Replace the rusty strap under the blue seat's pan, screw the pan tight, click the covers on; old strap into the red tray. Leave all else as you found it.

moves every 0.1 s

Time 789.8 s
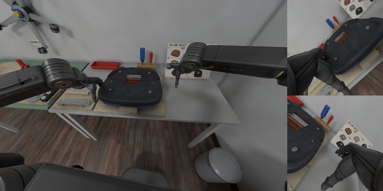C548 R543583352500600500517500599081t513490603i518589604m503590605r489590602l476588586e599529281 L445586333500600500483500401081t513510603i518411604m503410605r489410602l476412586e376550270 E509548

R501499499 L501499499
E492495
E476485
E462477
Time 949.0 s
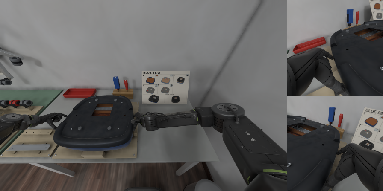C542 R484637336451587498498501600062t510488602i512589604m505537562r491533556l482533550e578577301 L369636336549587499498500400062t512514602i512414604m505464562r492466556l482467550e373567252 E500542

Rt515503501 Li508511503
Lt512492502
Rt516504501 Lt512491503
Ri508500501 Li508510503
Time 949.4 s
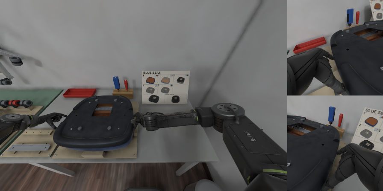C542 R484637336451587498497501600062t511488603i513589604m505537562r491533556l482533550e578577301 L369636336549587499498500400062t512514602i512415604m505464562r492466556l482467550e373567252 E500542

Lt513490503
Rt516505501 Lt513490503i509510503
Lt513490503
Lt513490503
Rt517505501 Lt513489503
R498491497 L511492500
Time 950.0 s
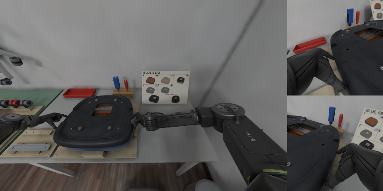C542 R484637336451587498497501600062t512489603i513590603m505537562r491533556l482533550e579577301 L369636336549587499498500400061t512512603i513414605m505464562r492466556l482467550e373567252 E500542

R504479497i508498501e505487502 L514480500
R517474498t517505501e518481498 L527474499t513489503
R535477497t517506501e531480491 L545478499i508511503
R550486497e543482482 L561486498t512489503
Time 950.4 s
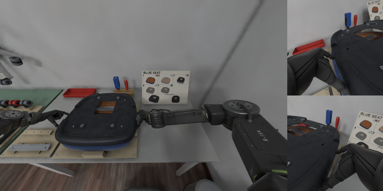C542 R493630336451587498497501600062t513489603i514590603m505537562r491533556l482533550e585571300 L377630336548588499498500400059t513511603i514414605m505464562r492466556l482467550e372563248 E500542

R559492497i506497501e549486474 L570492498
R561496497t516506501e547487470 L573496498
R562498497500500501500e546487466 L574498499
R562498497i505496502e543487463 L574499499
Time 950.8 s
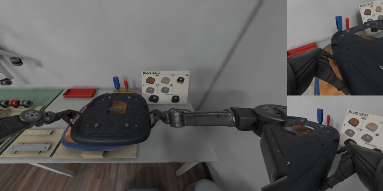C542 R515629335451587498497501600062t514488603i514589603m505537562r491533556l482533550e602566289 L398629336548588498498499400058t513509604i514415605m505464562r492466556l482467550e370561245 E500542

R562498497t514507502i505495502e540485461 L574499498t512491502i506510502
R562498497i505493502 L575498498t512492502
R562498497t512508502i505492502 L575498498
R562499497i505492502 L575498498t511493502i505509502
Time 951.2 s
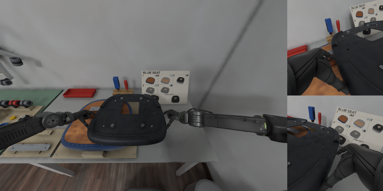C542 R537629335451587498498501600062t514488603i513588604m505537562r491533556l482533550e615561275 L421629335548588498498499400057t513509604i514417605m505464562r492466556l482467550e371562248 E500542

R562499497t512509503i505491503 L574498498
R562498497i505490503 L574498498i505508502
R562498497t512510503i505489503e516489466 L573498498
R562498498i506489503e514493466 L573498498
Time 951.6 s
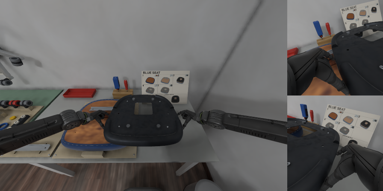C542 R560629334451587498498501600061t513488603i512586604m505537562r491533556l482533550e623557261 L444629335548588498497499400057t513510603i514418606m505464562r492466556l482467550e374567257 E500542

R562498498t512510503e511501466 L573497498t511493502
R562497498t512510503e509505468 L573497499
R562498498t512511503 L573498498
R562498498 L573498498i505506501
